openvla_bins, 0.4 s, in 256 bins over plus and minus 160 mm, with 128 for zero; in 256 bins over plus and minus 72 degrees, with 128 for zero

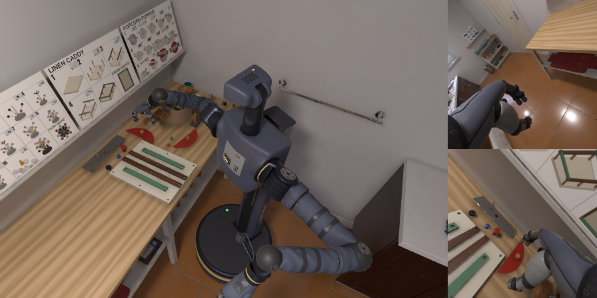R -424 -147 1486, -5 64 76, -97 -22 13, 84, tips 15 -2 124, 24 97 125, 6 96 125, -10 41 66, -21 39 60. L 22 468 881, -6 66 75, 80 -41 43, 33, tips 14 -23 124, 23 -70 125, 6 -71 125, -10 -40 66, -22 -39 60. Base. Camera 2090, 7 -66 -75

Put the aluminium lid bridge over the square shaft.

128 128 128 128 128 128 223 128 128 128 128 128 128 128 128 128 128 128 128 128 128 128 128 128 128 128 128 128 87 128 128 128 128 128 128 128 128 128 128 128 128 128 128 128 128 128 142
